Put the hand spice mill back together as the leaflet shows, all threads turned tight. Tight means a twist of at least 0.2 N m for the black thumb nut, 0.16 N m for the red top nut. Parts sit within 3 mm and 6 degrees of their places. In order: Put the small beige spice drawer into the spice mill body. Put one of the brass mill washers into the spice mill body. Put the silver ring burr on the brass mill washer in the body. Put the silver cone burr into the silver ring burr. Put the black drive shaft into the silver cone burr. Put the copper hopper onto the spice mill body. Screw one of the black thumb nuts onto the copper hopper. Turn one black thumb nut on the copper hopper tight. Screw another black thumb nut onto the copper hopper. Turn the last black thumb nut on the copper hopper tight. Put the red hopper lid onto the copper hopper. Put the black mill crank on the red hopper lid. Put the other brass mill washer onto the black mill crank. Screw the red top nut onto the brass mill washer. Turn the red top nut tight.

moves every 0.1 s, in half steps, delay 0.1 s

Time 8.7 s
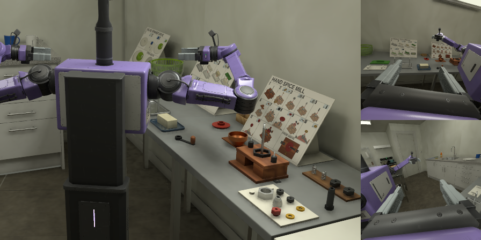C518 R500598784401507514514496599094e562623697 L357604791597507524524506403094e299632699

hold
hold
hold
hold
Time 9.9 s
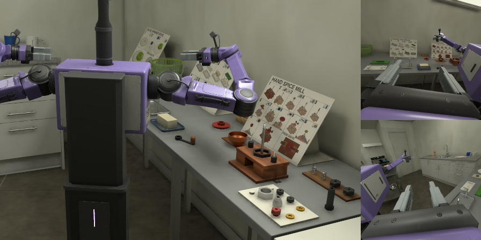C518 R504601787404511526526496597044e562625695 L357604790597507524524507403094e299632699

R574568566487576477500
R583574574483582477500
R589576575480588478500
R595576573479588480500
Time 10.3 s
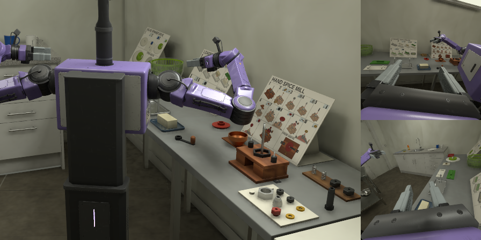C518 R515611797423524559561497580044e560631688 L357604790597507524524507403094e299632699

R595576568475590482500
R596576567474590484500
R595576564473590488500
R596574562473588490500
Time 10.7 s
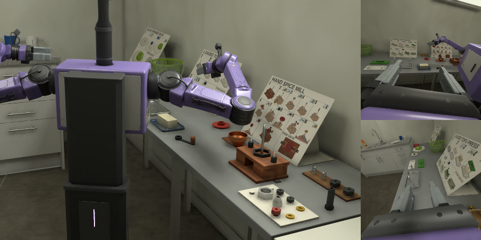C518 R530624808461540583590499543044e559629684 L357604790597507524524507403094e299632699

R595574560472588494500
R594574557471590498500
R594574557472590501500
R594574554473592504500
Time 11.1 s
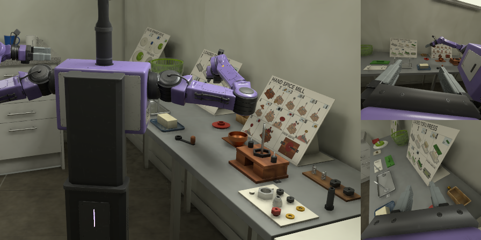C518 R546637819507556583600499492044e562620693 L357604790597507524524507403094e299632699

R593574551473590508500
R590574548474592511500
R587576546474590515500
R583576544475590516500
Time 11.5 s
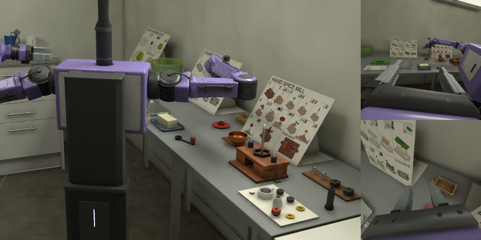C518 R559647826535567566588500452044e563613707 L357604790597507524524507403094e299632699

R577572543479586518500
R570568539483578518500e460476626
R559564534487564516500e461494604
R549564526491548513500
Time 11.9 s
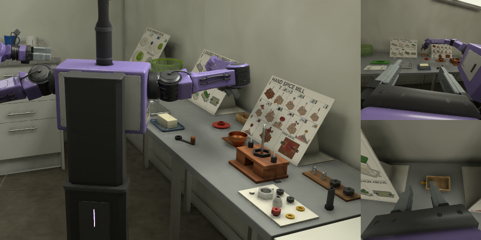C518 R571659833552577537558500419044e559606728 L357604790597507524524507403094e299632699

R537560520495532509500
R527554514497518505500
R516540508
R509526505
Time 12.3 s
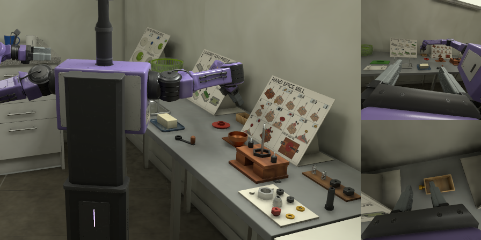C518 R577668836553581525543500410044e555608739 L357604790597507524524507403094e299632699

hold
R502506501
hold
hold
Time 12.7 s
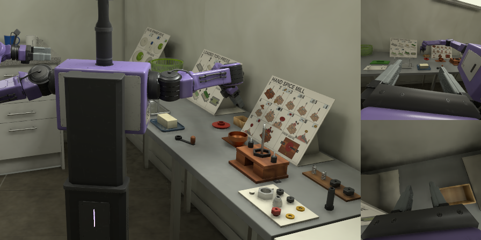C518 R578670836553581525542500409044e554609740 L357604790597507524524507403094e299632699

hold
hold
R497500489
R494500477
R488498455
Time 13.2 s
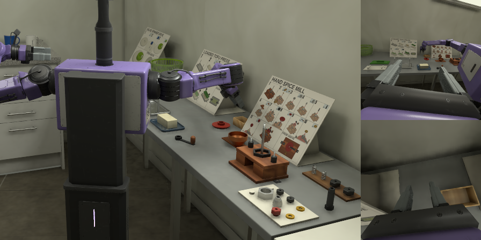C518 R578671836553581525542500409044e554609740 L357604790597507524524507403094e299632699

R483498439
R480498435
R483500441
R488500459
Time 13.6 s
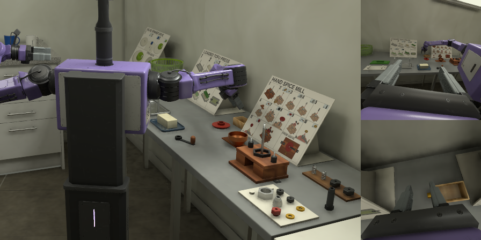C518 R576670828553581525543500410044e558609733 L357604790597507524524507403094e299632699

R492502473
R496500486
hold
hold
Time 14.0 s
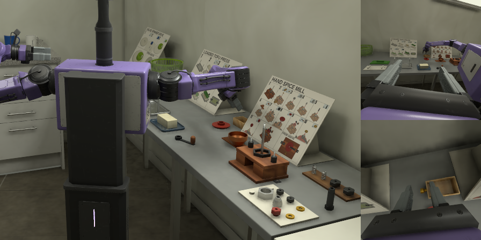C518 R574670823553581525542500409044e559609728 L357604790597507524524507403094e299632699

hold
R503510499500498500500
R505518498
R508534498
R511544497
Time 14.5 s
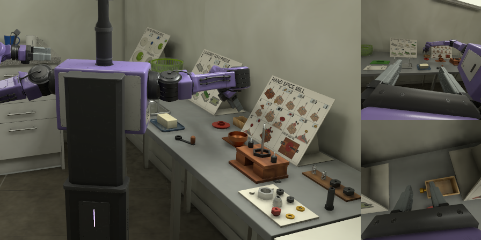C518 R574671823553581526543500410044e560609728 L357604790597507524524507403094e299632699

R510550498
R507552499
R503546499
R500540500
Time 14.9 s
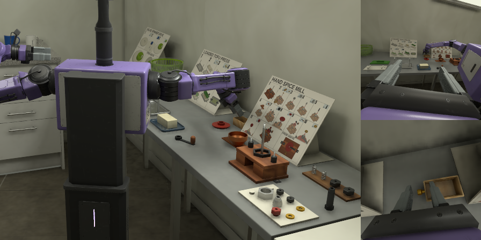C518 R576678822553581525543500410044e559611728 L357604790597507524524507403094e299632699

R498528499
R500520500
hold
hold
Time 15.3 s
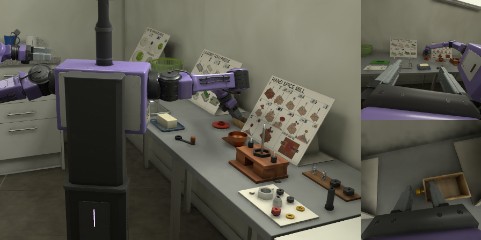C518 R576684822553581526543500410044e559612730 L357604790597507524524507403094e299632699

R500502500
R500500500500500500460
R500500500500500500460
R500500500500500500473
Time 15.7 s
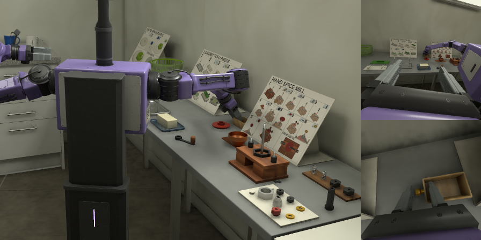C518 R576685822553581526543500410027e559612730 L357604790597507524524507403094e299632699

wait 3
R500490500
R498476499
R494450499
R486424501
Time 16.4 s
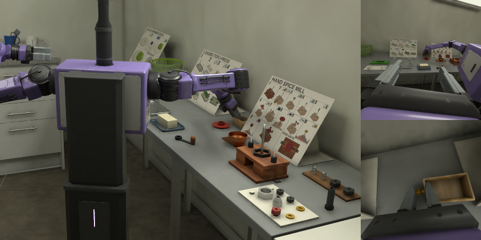C518 R576684822553581526543500410025e559612730 L357604790597507524524507403094e299632699

R470400505
R456384506
R451374503
R453370500
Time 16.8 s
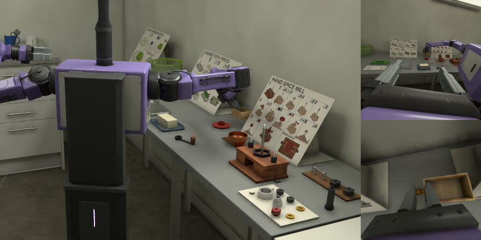C518 R572670823553581526543501410025e559609728 L357604790597507524524507403094e299632699

R464366488
R477364479
R493364467
R503366461
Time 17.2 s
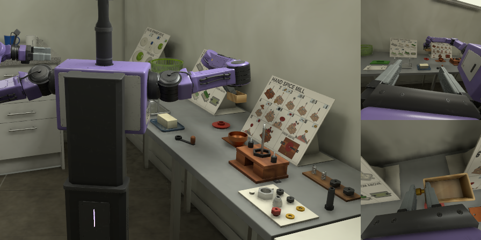C518 R566650822553581526544501410025e559604726 L357604790597507524524507403094e299632699

R511376458
R514390460
R515414467
R514436473
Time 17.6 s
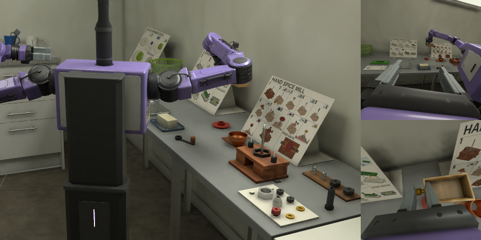C518 R567628815553581526544501410025e560600721 L357604790597507524524507403094e299632699

R509460482
R506474489
hold
hold
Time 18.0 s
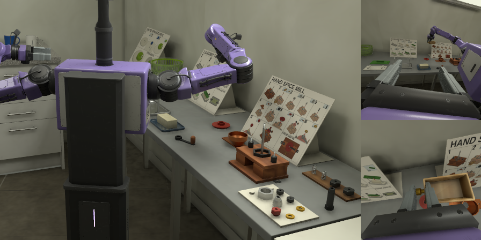C518 R568621812553581526543500410025e560599720 L357604790597507524524507403094e299632699

hold
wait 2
B500500496
B499500488
B499500477
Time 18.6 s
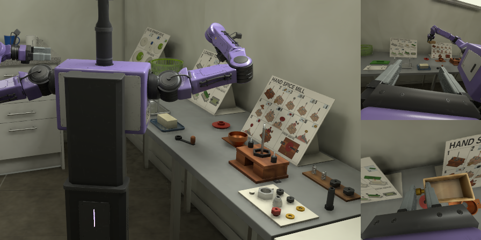C518 R569621812553581526543500410025e560599719 L357604790597507524524507403094e299632699

R504500497 B498500467
B498500458
R504500497 L504500500 B497500450
R502498496 B497500443
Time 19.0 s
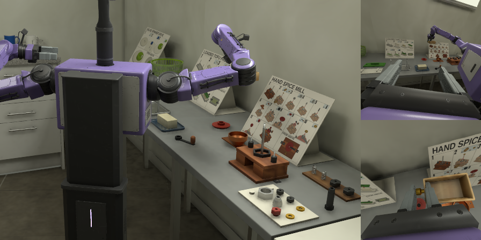C518 R580621796555581520534500406025e563599703 L367604796599507515514507401094e300632714

L502500501 B497500436
B497500429
R501500498 B496500423
B495500418
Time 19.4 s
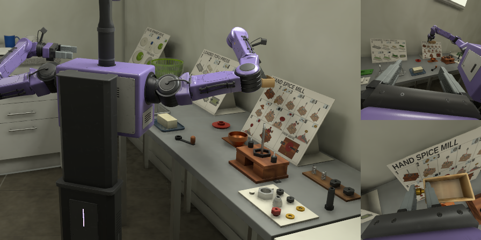C518 R594620770558581511519500402025e563599683 L384604803600507499499507400094e305632730

R502500496 L501498498 B495500415
L501498498 B496500412
B496500411
R500500500 B495500410
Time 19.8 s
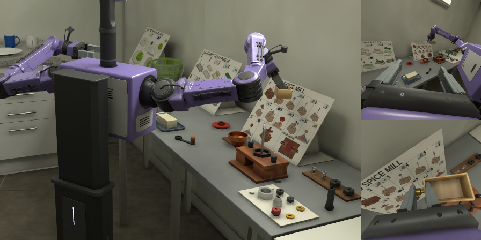C518 R608620728559581498496500400025e557599650 L411604808597507476476507403094e316632756

B495500410
R496498498500502500500 B495500411
B496500414
B495500419
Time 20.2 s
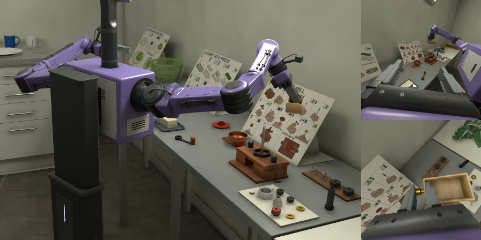C518 R611621681557581483471500404025e543599618 L440604807588507453453507412094e335632780

B496500423
B496500429
R500500500 B497500435
R502500501 B497500443
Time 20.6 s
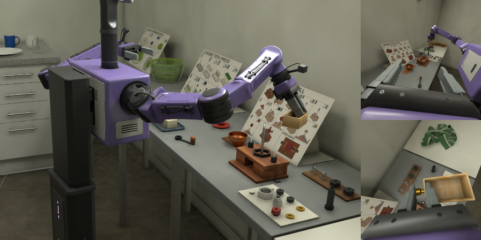C518 R604620640551581471451500413025e524599594 L464604801576507435435507424094e356632796

R501500503 L497500501 B497500450
B497500459
B498500468
R499498502 B499500477
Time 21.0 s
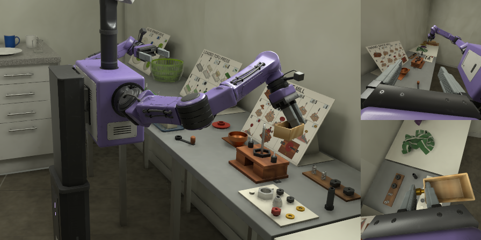C518 R595621614547581464439500421025e509599580 L479604793566507425425507435094e372632804

R501500503499498502500 B499500487
R502500505 L498502504
hold
R501498503500500500500 L496500503
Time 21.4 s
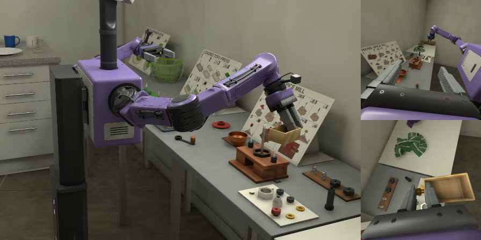C518 R591621607545581462436500423025e504598576 L484604790562507422422507438094e377632806

hold
hold
R500500500
hold
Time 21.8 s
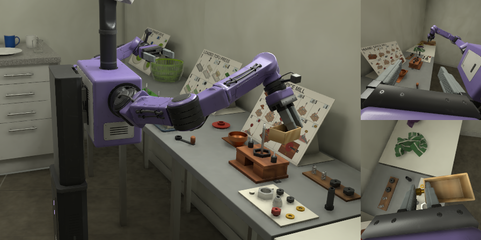C518 R591620607545581462436500423025e504598577 L483604791562507422422507438094e376632806

hold
R498502504500496500500
R495506509500488500500
R488514519500476500500
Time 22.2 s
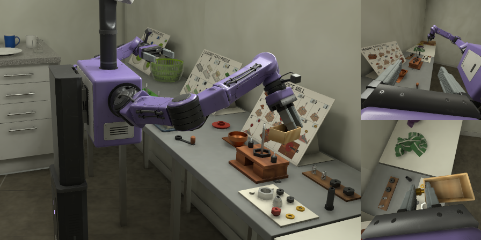C518 R591620608545581463436500423025e504598577 L483604791562507422422507438094e376632806

R480520530500462500500
R470530543500446500500
R462536555500432500500
R457544563500420500500
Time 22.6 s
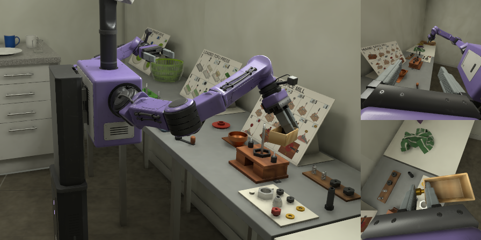C518 R589623611551581471450500413025e501602574 L483604791562507422422507438094e376632806

R452548570500414500500
R447550574502410501500
R445550575502408501500
R444550576502408501500
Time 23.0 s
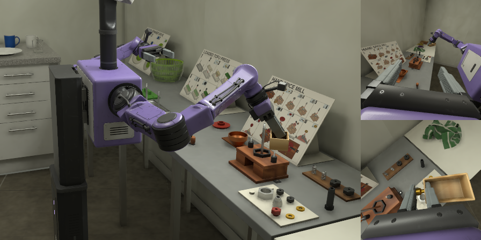C518 R582630622559581495492499400025e493612568 L483604791562507422422507438094e376632806

R442550576502408501500
R440550575502408501500
R438550574502408501500
R437550573502406501500
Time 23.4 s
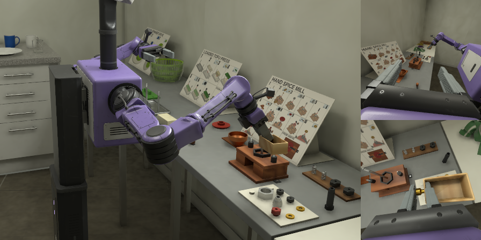C518 R573638633553581523540500409025e486620565 L483604791562507422422507438094e376632806

R435550572500408500500
R436550570500408500500
R434550569500408500500
R433550566502408501500
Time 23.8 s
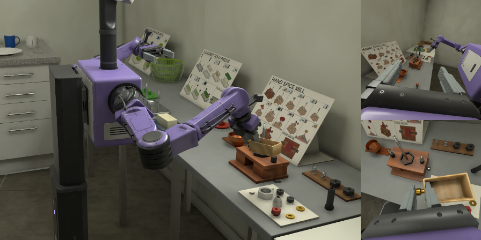C518 R563646645536581546579499439025e483623565 L483604791562507422422507438094e376632806

R431552565502408501500
R432552564502408501500
R433552562502408501500
R436548557500410500500
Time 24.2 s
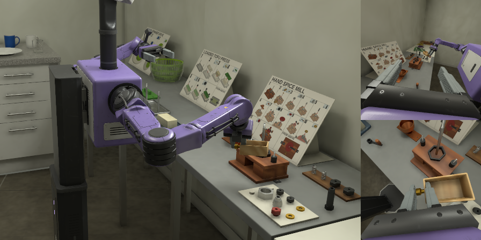C518 R552654655509581557599500484025e487620566 L483604791562507422422507438094e376632806

R439546551500416500500
R448542543500430500500
R457540534502444501500
R472540523502462501500
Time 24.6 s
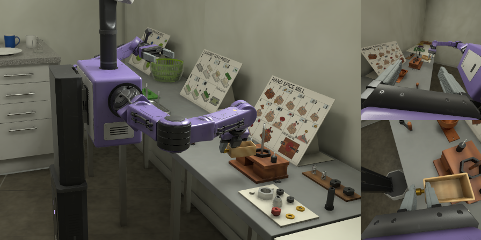C518 R542662665480581555594500534025e499609571 L483604791563507422422507438094e376632806

R482540513500476500500
R491536504
R497526501
hold
